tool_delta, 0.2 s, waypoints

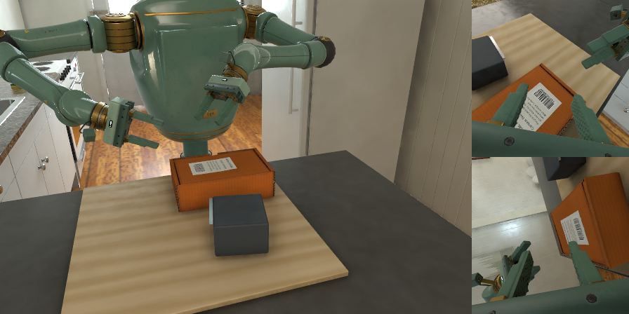R -207 324 857, 95 31 -9, -32 95 -2, 50. L -77 300 903, -49 61 -62, -77 3 64, 60. Base. Camera 509, -1 42 91, 100 3 0

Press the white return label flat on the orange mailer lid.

R500500500 L513499471499500500500 B500500500
